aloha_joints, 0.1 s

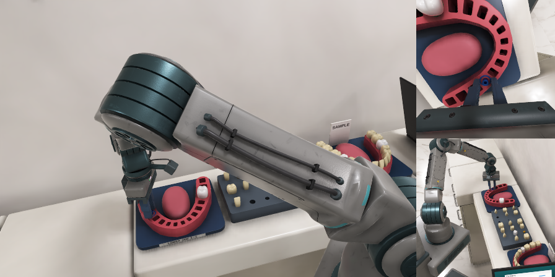R joints -34 53 -47 97 48 52 116, 604 19 62, 1 0 -100, -52 86 -1, 22. Torso joints 532. Base. Camera 78 379 627, 54 -66 -52, -81 -58 -11
[-0.587, 0.921, -0.816, 1.688, 0.832, 0.901, 2.024, 0.20, 0.532, 0.000, 0.000, 0.000]

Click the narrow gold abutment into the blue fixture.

[-0.595, 0.897, -0.830, 1.692, 0.812, 0.922, 2.029, 0.20, 0.532, 0.000, 0.000, 0.000]
